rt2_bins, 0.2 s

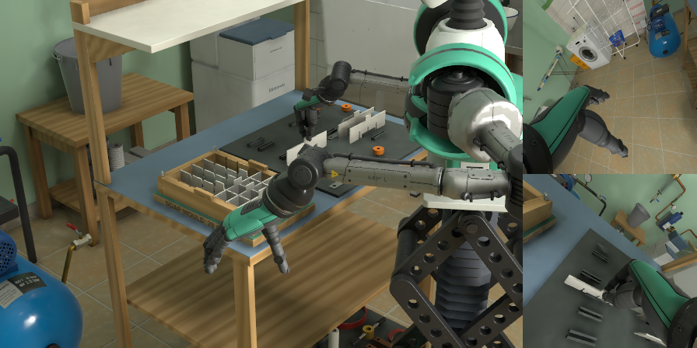R 397 -463 875, 0 0 -100, 83 -56 0, 0, tips 15 40 125, 17 54 126, 7 43 74, -10 40 66, -21 39 59. L 336 449 1069, 0 0 -100, -100 0 0, 96, tips 15 12 123, 21 -106 124, 4 -106 125, -13 -107 122, -28 -104 102. Base. Camera 46 1548 1833, 21 -86 -47, -98 -22 -3

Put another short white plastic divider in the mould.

0 128 128 141 128 128 128 255 129 130 127 128 126 127 128 128 126 128 128 126 128 128 126 128 128 128 128 128 128 0 128 128 128 128 128 128 128 128 128 128 128 128 128 128 128 128 128 128
